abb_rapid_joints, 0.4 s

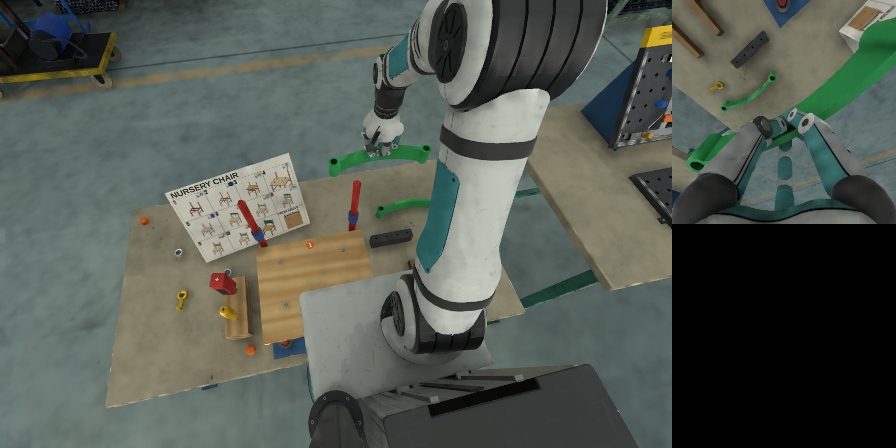R joints 8 20 113 0 46 -7, 542 -67 392, 1 -1 -100, 100 -1 1, 14, tips 0 -2 146, 10 -2 149, 11 19 146, -11 18 146, -10 -2 148. Torso joints 806. Base. Head -12 62. Camera 6 173 1033, 46 -10 -88, -21 -98 0
MoveAbsJ [7.9,20.3,112.5,-0.5,46.4,-7.1], vmax, fine, tool0;
g_MoveTo 13.7;
Set_thumb [0.0,-1.9,145.6];
Set_index [9.7,-2.0,149.3];
Set_middle [10.5,18.6,145.5];
Set_ring [-11.0,18.2,145.8];
Set_little [-10.2,-2.5,148.0];
Set_torso [805.8];
Set_base [0.0,0.0,0.0];
Set_head [-12.1,62.0];

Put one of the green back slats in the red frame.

MoveAbsJ [1.2,8.9,115.4,-0.2,55.4,-0.6], vmax, fine, tool0;
g_MoveTo 0.0;
Set_thumb [0.0,13.1,135.7];
Set_index [-17.7,5.6,128.8];
Set_middle [1.5,-2.4,133.5];
Set_ring [-0.3,-1.6,133.8];
Set_little [13.8,4.5,130.1];
Set_base [0.0,0.1,0.0];
Set_head [-11.9,62.0];
